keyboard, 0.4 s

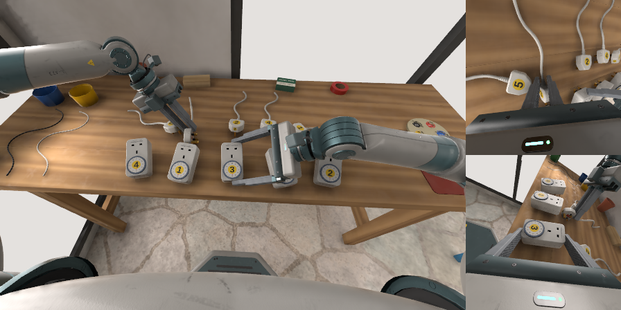R 13 443 289, -79 59 17, -2 -30 95, 109. L -142 454 426, 45 89 -5, 89 -45 1, 19. Camera 486, 0 82 58, 100 0 0

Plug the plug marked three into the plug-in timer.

R> x10 L> x19
